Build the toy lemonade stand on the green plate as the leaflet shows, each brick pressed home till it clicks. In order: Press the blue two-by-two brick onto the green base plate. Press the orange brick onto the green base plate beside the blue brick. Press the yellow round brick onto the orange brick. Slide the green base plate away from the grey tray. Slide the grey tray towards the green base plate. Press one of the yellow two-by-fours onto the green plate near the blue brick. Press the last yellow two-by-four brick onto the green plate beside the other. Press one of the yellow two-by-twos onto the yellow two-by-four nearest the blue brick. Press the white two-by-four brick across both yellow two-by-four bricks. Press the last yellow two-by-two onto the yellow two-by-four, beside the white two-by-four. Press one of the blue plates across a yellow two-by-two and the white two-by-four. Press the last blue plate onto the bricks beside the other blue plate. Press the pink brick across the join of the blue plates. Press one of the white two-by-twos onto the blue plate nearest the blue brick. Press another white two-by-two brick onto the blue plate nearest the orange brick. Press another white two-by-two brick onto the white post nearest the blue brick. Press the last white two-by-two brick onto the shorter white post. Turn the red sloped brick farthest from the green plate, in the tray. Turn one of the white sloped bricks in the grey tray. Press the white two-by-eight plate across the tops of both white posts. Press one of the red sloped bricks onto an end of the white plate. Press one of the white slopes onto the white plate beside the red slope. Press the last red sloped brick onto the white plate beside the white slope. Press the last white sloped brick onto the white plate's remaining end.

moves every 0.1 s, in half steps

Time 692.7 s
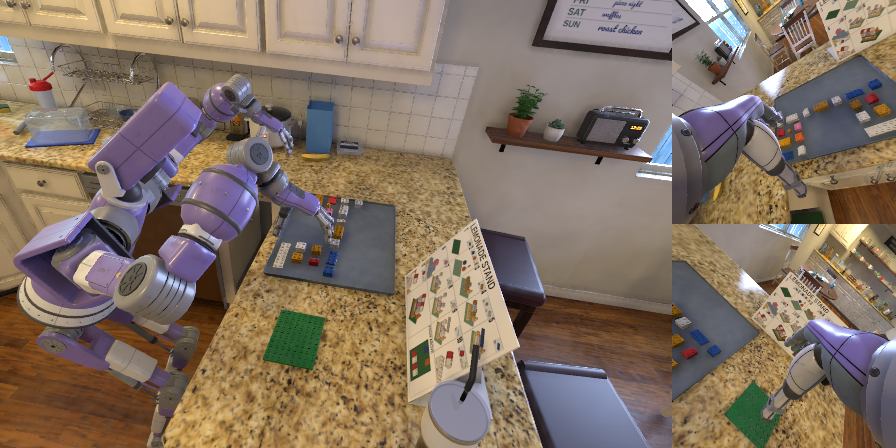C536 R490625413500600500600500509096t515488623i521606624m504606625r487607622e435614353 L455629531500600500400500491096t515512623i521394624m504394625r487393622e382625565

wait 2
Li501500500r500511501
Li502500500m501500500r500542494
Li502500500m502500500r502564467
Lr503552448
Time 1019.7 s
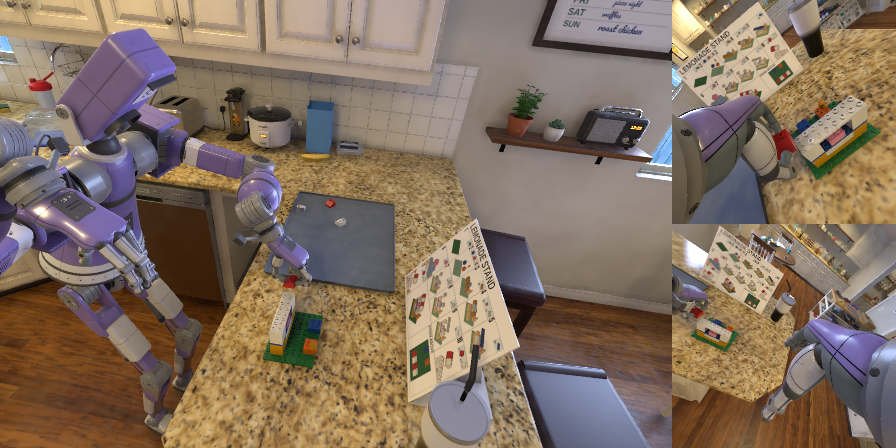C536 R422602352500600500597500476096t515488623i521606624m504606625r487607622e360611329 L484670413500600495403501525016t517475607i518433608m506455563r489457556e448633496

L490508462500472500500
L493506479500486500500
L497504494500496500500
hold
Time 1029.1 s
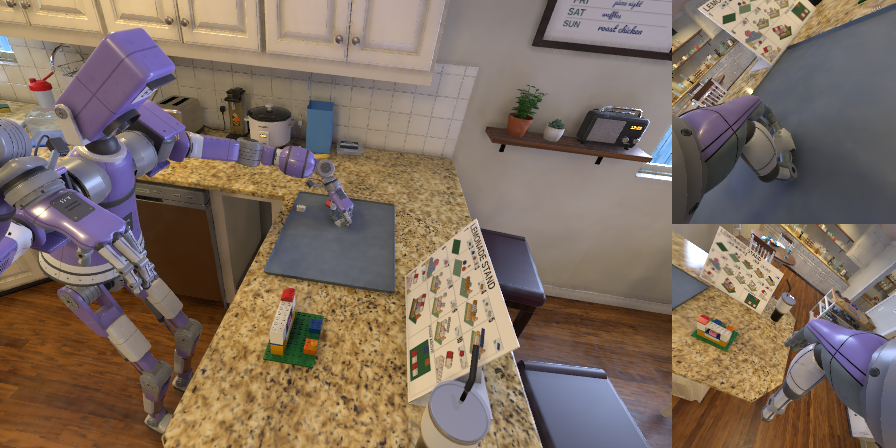C536 R422602352500600500597500476096t515488623i521606624m504606625r487607622e360611329 L520698526505600495430507571016t517475606i518433607m506456567r490459561e431639546

Lm500500497r500499497
hold
Lm500499498r500499497
hold
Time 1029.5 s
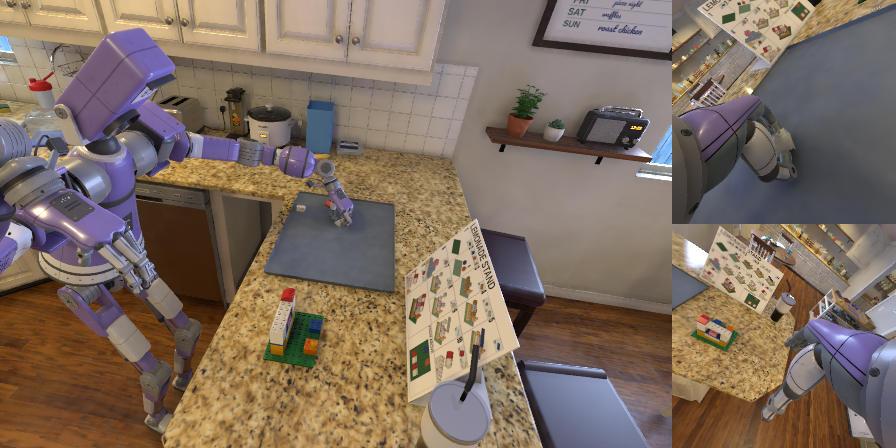C536 R422602352500600500597500476096t515488623i521606624m504606625r487607622e360611329 L520698526505600495430507572016t517475606i517433607m506455564r490458558e431639546

L499510501
L499496501r500499499
L499476499
L497450489499498499500
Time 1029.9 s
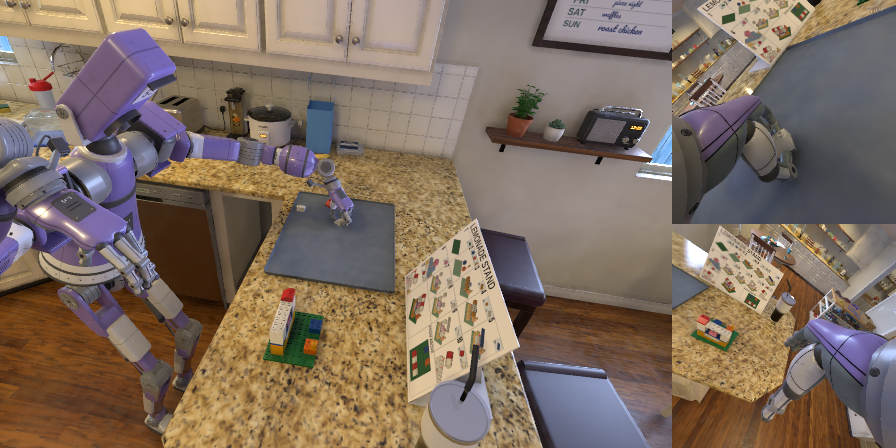C536 R423602352500600500597500476096t515488623i521606624m504606625r487607622e360611329 L520698526505600496431506572016t517475607i517433607m506455563r490458556e431638547

L491434475500494500500
L483440444499490501500
L476456417499488501500
L470470403500486503500
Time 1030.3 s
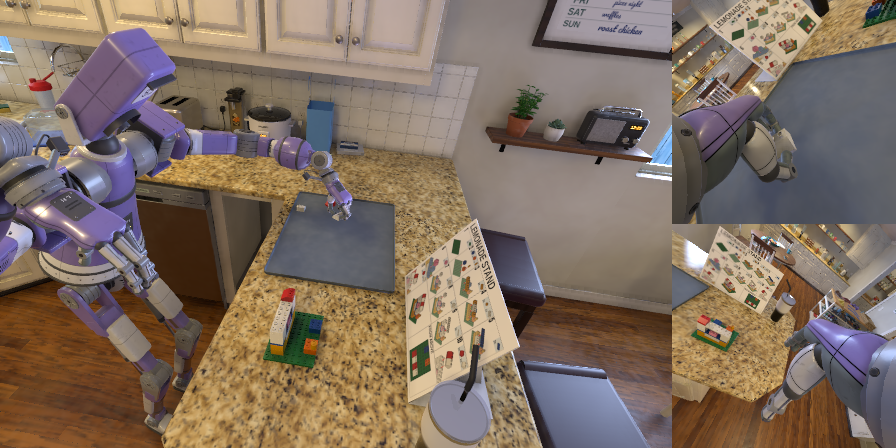C536 R422602352500600500597500476096t515488623i521606624m504606625r487607622e360611329 L517684514505600496426507567016t517475607i517433607m506455563r490457556e427633553

L467474397499484504500e500482506
L468476395497484503500
L467478394497484503500
L470480397497484503500
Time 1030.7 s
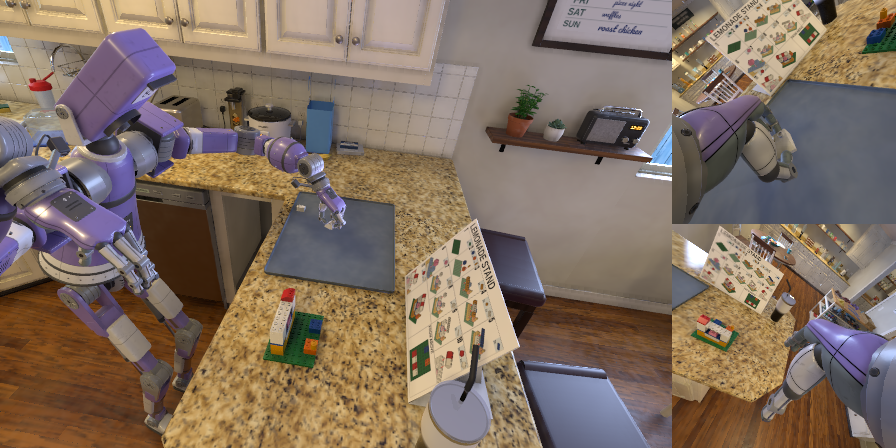C536 R422602352500600500597500476096t515488623i521606624m504606625r487607622e360611329 L509679492504600496418506558016t518475607i517433607m506455563r490457556e429631553

L470480397499484501500
L468478395500486503500
L468478398500486503500
L468478395499484501500e538500442
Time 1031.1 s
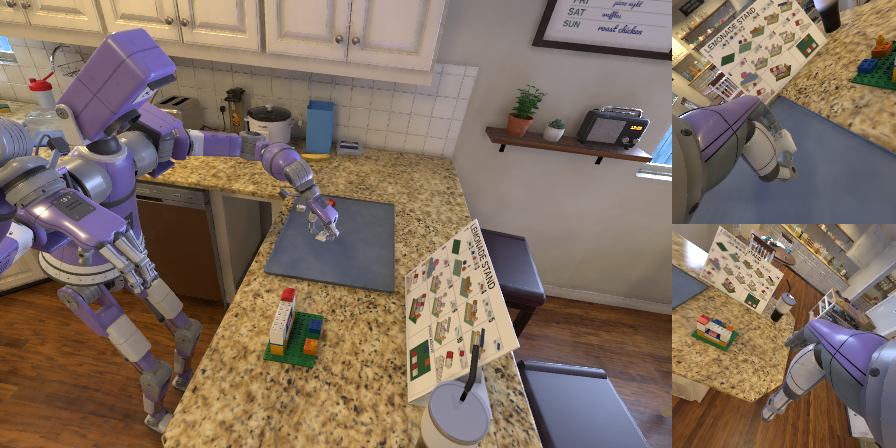C536 R422602352500600500597500476096t515488623i521606624m504606625r487607622e360611329 L502674469503600496412505548016t518475607i517433607m506455563r490457556e435632543

L470478397499484501500t499492496i502509497e539498435
L470478397500486503500e539500426
L467480397500484503500e538500416
L468478395499484501500e534498409
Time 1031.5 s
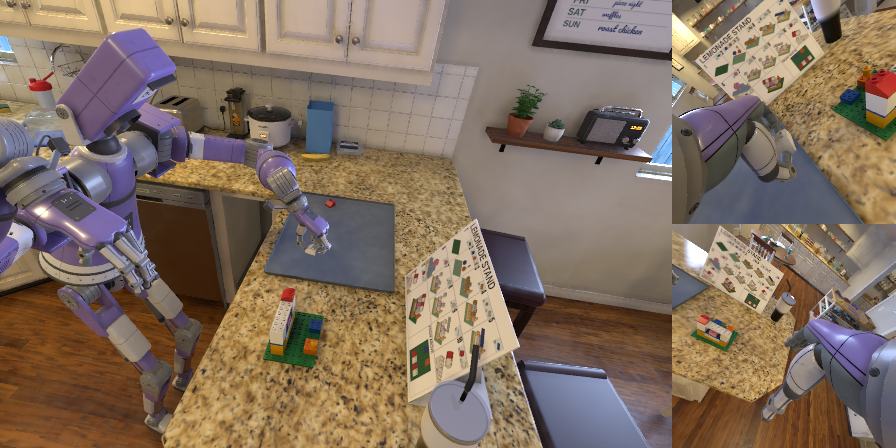C536 R422602352500600500597500476096t515488623i521606624m504606625r487607622e360611329 L495669446502600495407504537016t517475607i518433608m506455563r490457556e444632527

L468480398499486501500e529496405
L468486398500486503500e524494399
L467488394501484501500
L468494395500484500500
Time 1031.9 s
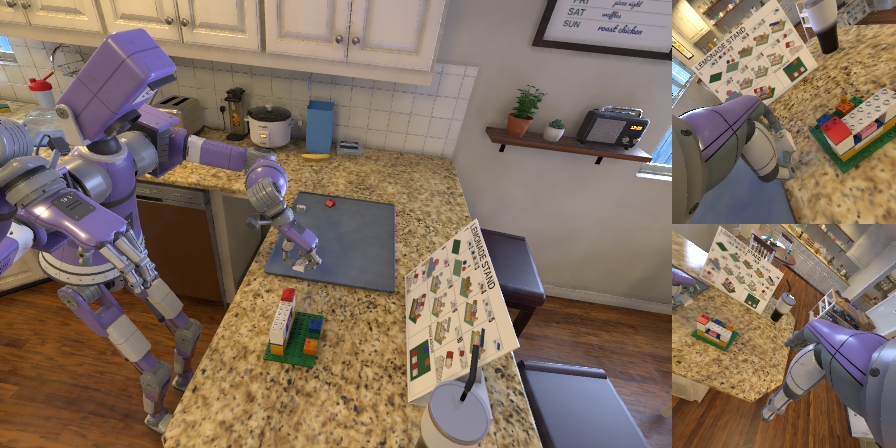C536 R422602352500600500597500476096t515488623i521606624m504606625r487607622e360611329 L489665423501600495403502525016t516475607i518433608m506455563r490457556e449631505

L470498403499486501500
L474500415499488501500
L478504428500490500500e490492422
L484510448500492500500e490494445
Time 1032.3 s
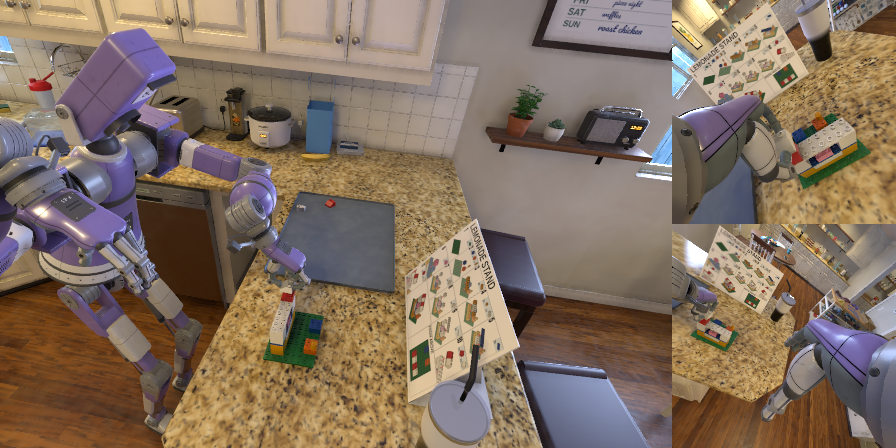C536 R422602352500600500597500476096t515488623i521606624m504606625r487607622e360611329 L483665404500600495401501516016t516475607i518433608m506455563r490457556e448630485

L489514463500494500500
L494512483
hold
hold
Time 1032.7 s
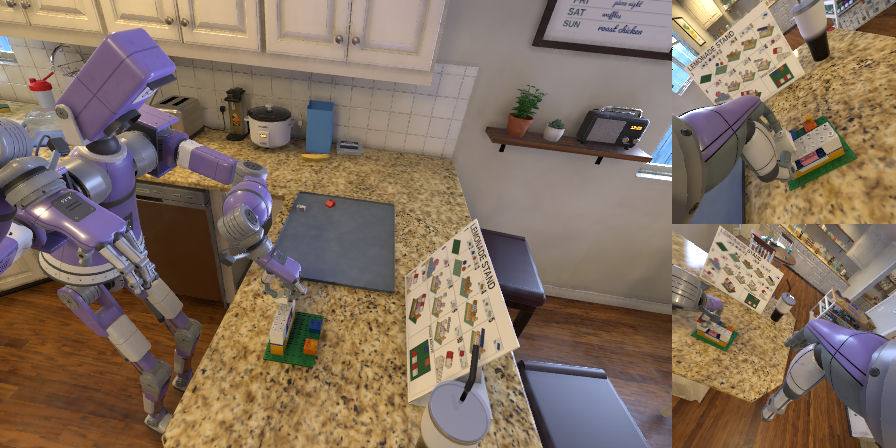C536 R422602352500600500597500476096t515488623i521606624m504606625r487607622e360611329 L481667399500600495401501513016t516475607i518433608m506455563r490457556e446630480

L503506500500498497500
L503514497501496496500
L501522499
L500526500501498499500
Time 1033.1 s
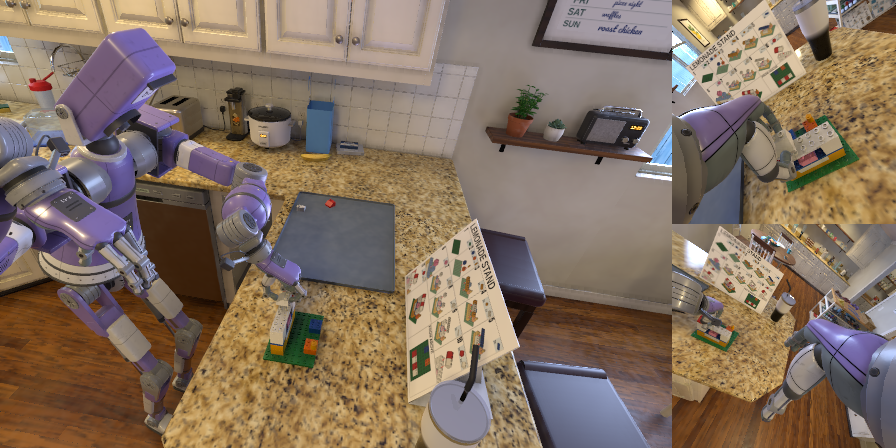C536 R422602352500600500597500476096t515488623i521606624m504606625r487607622e360611329 L482670399502600496401503511016t516475607i518433608m506455563r490457556e446632479

L501524501
L501518501
L501512501t501492495
L501504501
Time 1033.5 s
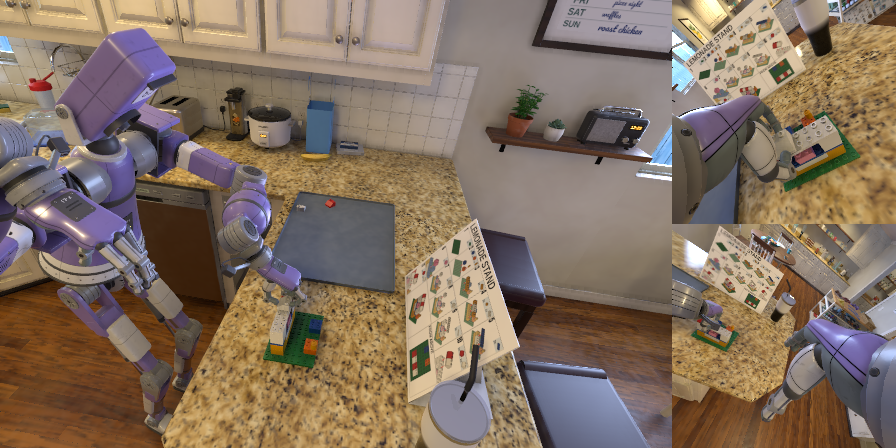C536 R422602352500600500597500476096t515488623i521606624m504606625r487607622e360611329 L482674399503600496401503511016t516475607i518433608m506455563r490457556e445634479

L503504503
hold
L503502500
L504504499
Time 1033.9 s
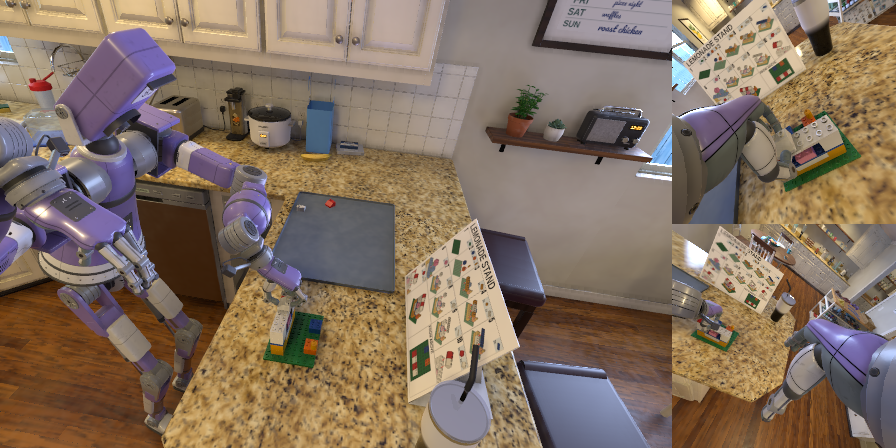C536 R422602352500600500597500476096t515488623i521606624m504606625r487607622e360611329 L482674400503600496401503511016t517475607i518433608m506455563r490457556e445634479

L503508500
L500514500
L499518501
L500520500
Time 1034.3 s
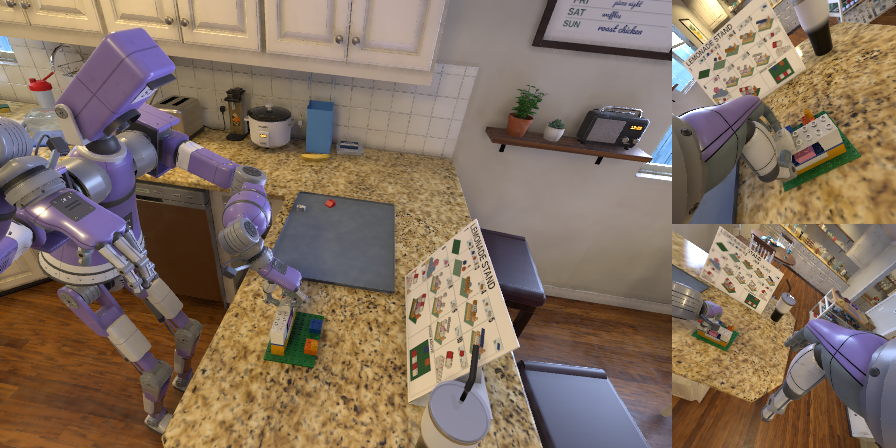C536 R422602352500600500597500476096t515488623i521606624m504606625r487607622e360611329 L482675399503600496401504511016t517474606i518432608m506455563r490457556e445634479

L501522501
L501524501
L501526501t500493498i501511496
hold
hold
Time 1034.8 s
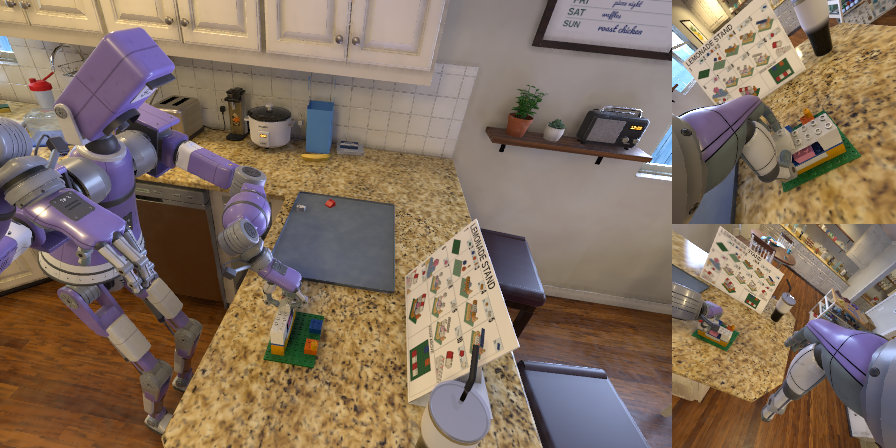C536 R422602352500600500597500476096t515488623i521606624m504606625r487607622e360611329 L482676399504600496401504511017t517475606i518432607m506454562r490457556e445635479

L500514500t500496499i500506498
L499504501t500500499i500500501m500500501
L499500501t500501499i500499500
L500498500t500502499i501498500
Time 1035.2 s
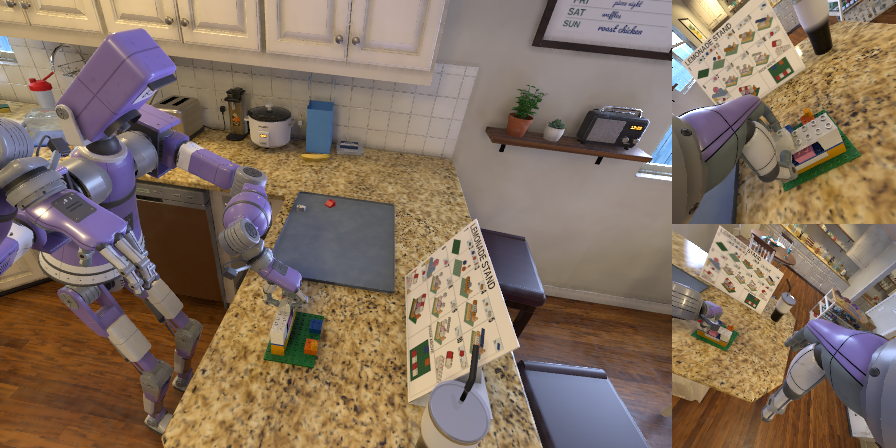C536 R423602352500600500597500476096t515488623i521606624m504606625r487607622e360611329 L482676399503600496401503511017t517475605i518432608m506454562r490457556e445635479

L500496500t500503500i500498500
L500492500t500503501i500496500
L500482500t499504501i499495500m500501504r500501504e504484501
L500472500i499496500m500502507r500501505
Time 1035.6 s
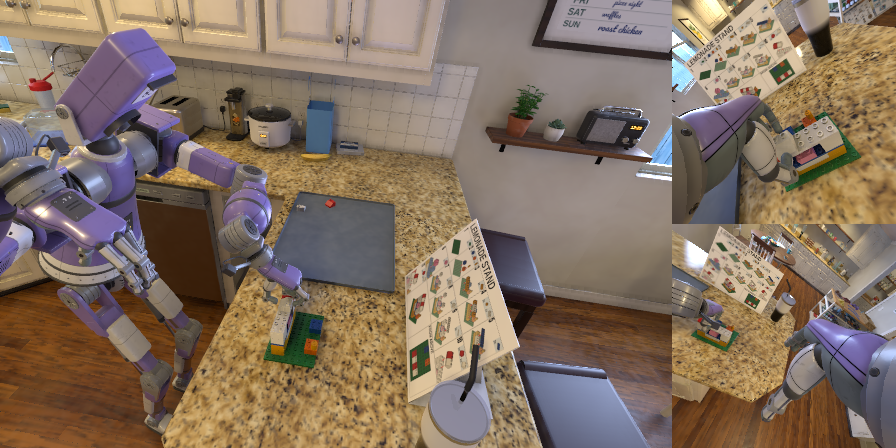C536 R422602352500600500597500476096t515488623i521606624m504606625r487607622e360611329 L482673400503600496401503511023t517479606i518428608m506454563r490458557e445633479

L500460503i499498500m500502507r500501505
L500452511500498500500m500501507r500501505
L504458538500492500500i499500500r500501505
L510466566500488500500m500500503
